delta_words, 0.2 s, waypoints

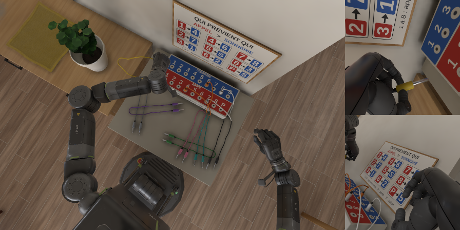R 362 853 55, -35 60 72, -27 -80 54, 10, tips 17 29 106, 18 65 108, 6 43 74, -10 41 66, -21 39 60. L -76 892 388, -48 80 36, -60 0 -80, 2, tips 17 -35 105, 18 -58 108, 6 -46 62, -10 -43 56, -22 -42 51. Base. Camera 1050, 0 99 15, 100 0 0

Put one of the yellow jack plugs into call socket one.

R right 0 tipaway 0 open 1t500500500i499500500m500500500r500500500l499500500 L right 11 up 6 near 8 tipaway 3 cw 8 tipleft 4 close 2t502489495i502511494m500500500r500500500l500500500 B500500500
